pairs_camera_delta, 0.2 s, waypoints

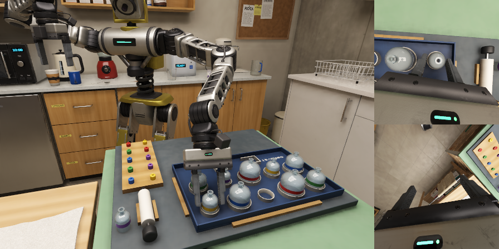R -459 -221 728, 0 92 38, 94 13 -31, 110. L 53 178 488, 5 99 -13, -99 4 -11, 46. Base. Camera 1207, 0 -92 -38

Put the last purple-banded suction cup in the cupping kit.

R: position x=+0 y=+0 z=+0 | L: position x=+0 y=-10 z=-4 | base forward=+0 left=+0 turn_left=+0.0
